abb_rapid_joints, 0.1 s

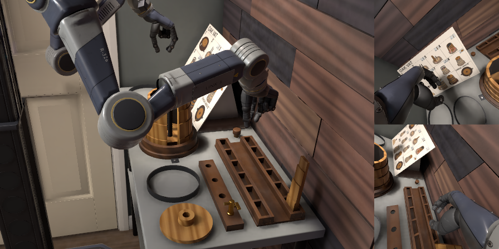R joints 55 46 -72 85 62 -66 -28, 528 -189 206, -1 2 -100, 70 72 0, 24, tips 15 27 124, 24 66 126, 6 66 125, -10 40 66, -21 39 60. L joints 35 -3 -14 130 9 -90 -13, 378 271 251, 0 0 -100, -100 -9 0, 24, tips 15 -27 125, 24 -66 126, 6 -66 125, -10 -40 66, -22 -39 60. Torso joints 789. Base. Camera 149 -1027 703, 21 84 -50, 97 -23 3
T_ROB_R: MoveAbsJ [54.8,46.4,-72.4,85.3,62.3,-66.4,-28.3], vmax, fine, tool0;
T_ROB_R: g_MoveTo 23.9;
T_ROB_R: Set_thumb [15.0,27.3,124.5];
T_ROB_R: Set_index [23.7,66.1,125.8];
T_ROB_R: Set_middle [6.2,66.2,125.0];
T_ROB_R: Set_ring [-9.7,40.2,66.4];
T_ROB_R: Set_little [-21.0,38.7,59.8];
T_ROB_L: MoveAbsJ [34.6,-3.1,-14.0,129.7,8.7,-90.5,-13.0], vmax, fine, tool0;
T_ROB_L: g_MoveTo 24.2;
T_ROB_L: Set_thumb [15.0,-27.1,124.6];
T_ROB_L: Set_index [23.6,-66.3,125.6];
T_ROB_L: Set_middle [6.5,-66.2,125.4];
T_ROB_L: Set_ring [-10.0,-40.2,66.1];
T_ROB_L: Set_little [-21.6,-38.9,59.5];
Set_torso [789.2];
Set_base [0.0,0.0,0.0];

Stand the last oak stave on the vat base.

T_ROB_R: MoveAbsJ [55.4,46.2,-70.7,83.8,57.4,-64.4,-21.6], vmax, fine, tool0;
T_ROB_R: Set_thumb [15.0,26.8,124.5];
T_ROB_R: Set_index [23.7,66.2,125.8];
T_ROB_R: Set_middle [6.1,65.9,125.0];
T_ROB_R: Set_ring [-9.8,39.8,66.0];
T_ROB_R: Set_little [-20.7,38.6,59.9];
T_ROB_L: g_MoveTo 24.4;
T_ROB_L: Set_thumb [14.7,-26.7,124.6];
T_ROB_L: Set_ring [-10.0,-40.3,66.2];
T_ROB_L: Set_little [-21.2,-39.4,59.1];
Set_base [-0.2,0.0,0.0];
